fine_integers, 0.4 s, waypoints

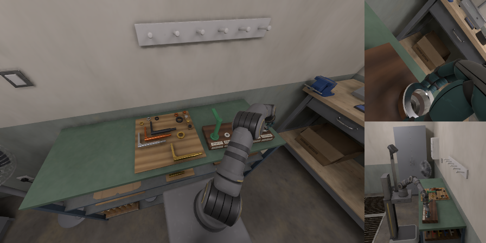R 375 -520 73, -2 0 -100, 6 -100 0, 49, tips 13 9 105, 18 70 106, 3 70 106. Base. Camera 16 137 688, 65 -18 -73, -26 -97 0
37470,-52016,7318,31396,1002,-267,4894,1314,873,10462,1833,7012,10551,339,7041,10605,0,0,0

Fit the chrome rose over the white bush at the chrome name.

37432,-52041,5921,31353,959,-551,3434,1393,2894,10140,1760,5809,10446,366,6232,10496,5,-6,0
